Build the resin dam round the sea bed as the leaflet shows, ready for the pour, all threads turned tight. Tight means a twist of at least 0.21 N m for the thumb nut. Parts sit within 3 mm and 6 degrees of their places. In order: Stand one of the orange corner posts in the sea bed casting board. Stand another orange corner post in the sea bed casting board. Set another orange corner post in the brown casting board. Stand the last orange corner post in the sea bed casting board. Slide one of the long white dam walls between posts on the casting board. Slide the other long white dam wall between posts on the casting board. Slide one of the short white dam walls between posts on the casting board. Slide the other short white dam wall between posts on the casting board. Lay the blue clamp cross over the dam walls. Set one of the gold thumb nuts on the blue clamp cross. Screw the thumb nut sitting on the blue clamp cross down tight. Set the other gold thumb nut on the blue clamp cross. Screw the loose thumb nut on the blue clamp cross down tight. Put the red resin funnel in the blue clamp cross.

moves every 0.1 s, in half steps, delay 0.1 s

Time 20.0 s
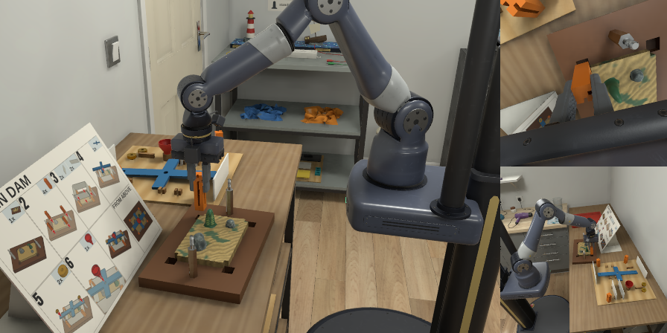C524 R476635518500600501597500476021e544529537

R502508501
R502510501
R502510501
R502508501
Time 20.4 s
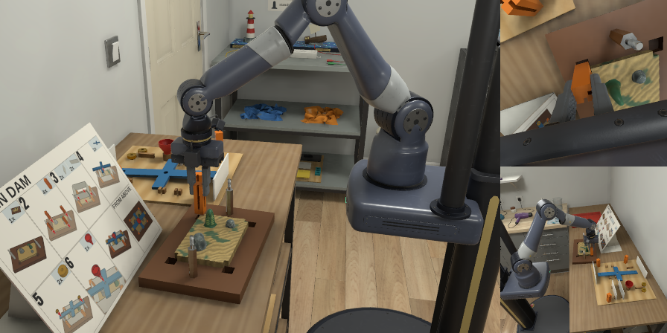C524 R476637518500600501597500476021e543530537

R502508501
R503508502
R503508502
R501508503
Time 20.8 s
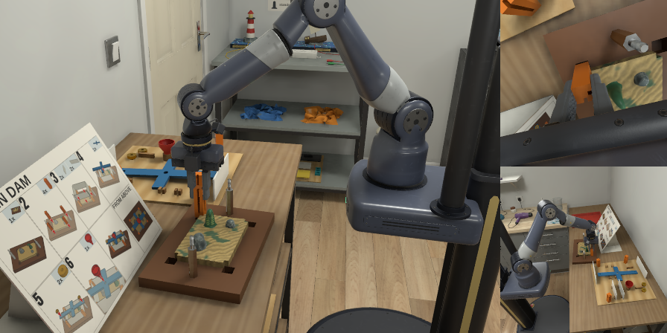C524 R476640518500600501597500476021e542531537

R501508503
R502508501
R503510502
R502510501
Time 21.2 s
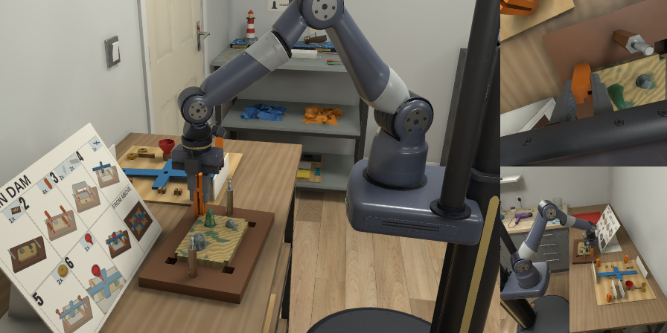C524 R476642518500600500597500476021e541532536

R502510501
R502508501500500500511
hold
hold
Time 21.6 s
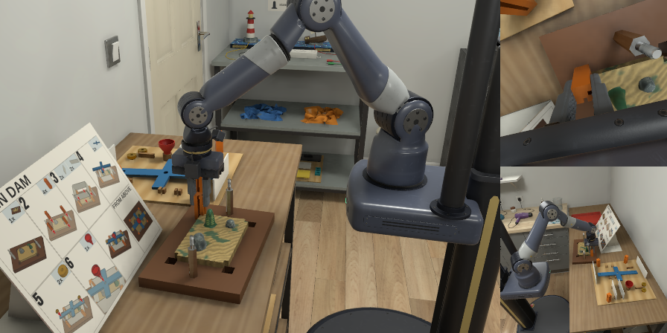C524 R476644518500600500597500476027e540533536

hold
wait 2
R503478502
R501454506
R502428518499504502500
